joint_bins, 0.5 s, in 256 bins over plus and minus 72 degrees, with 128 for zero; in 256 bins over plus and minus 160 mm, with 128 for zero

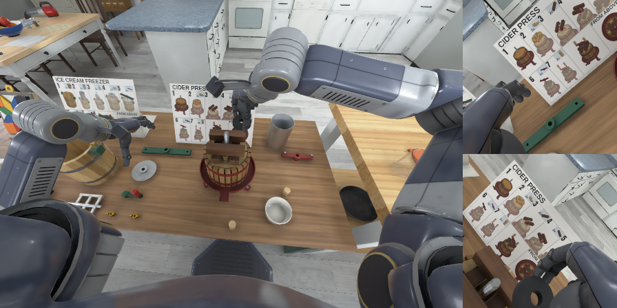R joints 24 107 -77 103 77 -80 62, 461 8 351, 0 0 -100, 94 35 0, 51, tips 15 13 124, 24 78 125, 6 79 125, -10 43 56, -22 41 51. L joints 88 64 -65 121 67 -88 15, 402 336 264, 0 0 -100, -100 9 0, 96, tips 15 34 109, 21 -126 109, 4 -128 111, -13 -128 107, -30 -122 87. Torso joints 559. Base. Head 5 54. Camera 106 8 670, 58 5 -81, 9 -100 0

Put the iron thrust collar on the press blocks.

113 126 119 125 120 129 140 97 128 128 128 128 128 128 128 128 128 128 128 128 128 128 128 128 128 128 128 128 128 128 255 128 128 128 128 128 128 128 128 128 128 128 128 128 128 128 128 128 128 128 128 128
